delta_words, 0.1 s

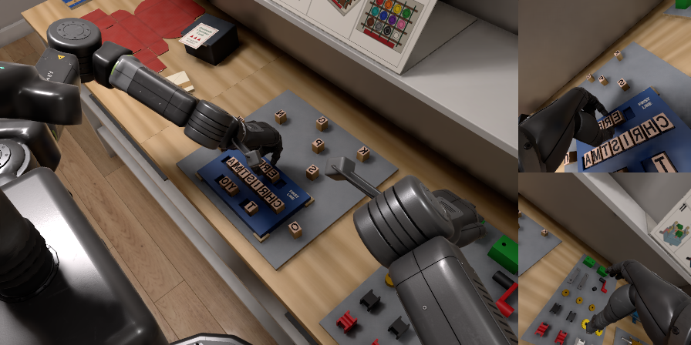R 166 580 300, 0 100 0, 78 0 63, 96, tips 15 -12 123, 21 106 124, 4 106 125, -13 107 122, -28 104 102. L -69 779 615, -2 100 -1, -76 -2 -65, 14, tips 15 -27 124, 15 -67 126, 6 -44 64, -10 -42 57, -22 -41 52. Base. Camera 1612, -9 79 61, 99 11 0

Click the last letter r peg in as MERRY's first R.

R right 0 tipaway 0 L right 9 up 16 tipaway 0 open 2t500501500i500498500m500500506r500501505l500501504
